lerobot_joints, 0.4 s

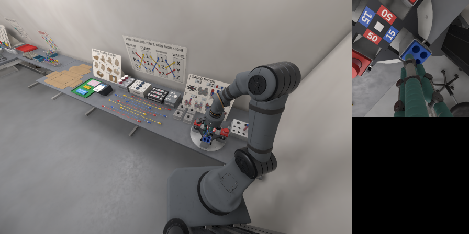R joints 59 -74 20 133 -6 33 41, 392 -58 954, -3 2 -100, -59 -81 0, 19. Torso joints 806. Base. Camera 15 165 1632, 61 -3 -79, -5 -100 0
{"j1.pos": 58.5, "j2.pos": -74.0, "j3.pos": 19.9, "j4.pos": 133.2, "j5.pos": -5.6, "j6.pos": 32.7, "j7.pos": 40.9, "grip.pos": 15, "t1.pos": 805.8, "forward.pos": 0.0, "left.pos": 0.0, "turn_left.pos": 0.0}

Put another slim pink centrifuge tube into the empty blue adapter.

{"j1.pos": 58.9, "j2.pos": -74.5, "j3.pos": 22.1, "j4.pos": 134.0, "j5.pos": -4.4, "j6.pos": 28.9, "j7.pos": 41.7, "grip.pos": 11, "t1.pos": 805.8, "forward.pos": 0.0, "left.pos": 0.0, "turn_left.pos": 0.0}
